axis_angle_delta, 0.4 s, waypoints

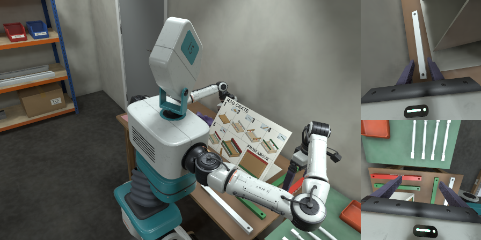R 400 -400 189, 0 0 -100, -100 6 0, 128. L 658 140 59, 17 -47 -86, -98 4 -21, 45. Base. Camera -416 -659 941, 52 65 -56, 80 -60 4

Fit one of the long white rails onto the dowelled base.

right position: 0.0 0.0 0.0; rotation: 0.24 0.13 0.96 0.5
left position: 0.6 -2.0 -3.6; rotation: -0.20 -0.12 0.97 0.7
base: 0.0 0.0 0.0
